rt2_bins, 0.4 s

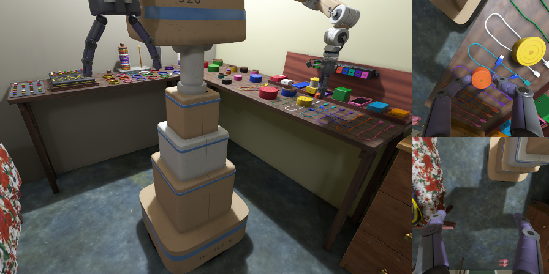R 307 -338 1035, 0 0 -100, 0 100 0, 126, tips 0 -74 146, 0 74 147. L 285 493 834, 0 1 -100, -66 75 0, 34, tips 0 28 146, 0 -23 147. Base. Camera 817 -461 1142, -73 48 -49, 54 84 3

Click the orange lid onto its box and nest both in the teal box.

0 128 127 127 128 128 128 0 128 128 128 128 128 128 129 127 129 128 128 128 216 128 128 128 128 128 128 125 132 132
